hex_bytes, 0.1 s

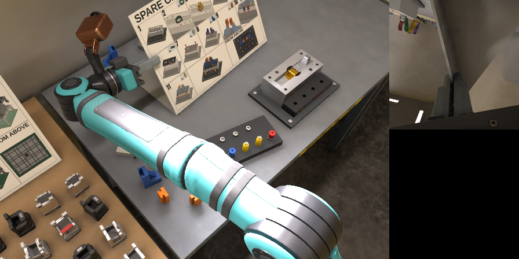R -104 669 645, 74 12 66, -62 50 60, 3. Camera 823, 0 84 54, 100 0 0

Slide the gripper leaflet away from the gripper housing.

7E880187C800800800FFF
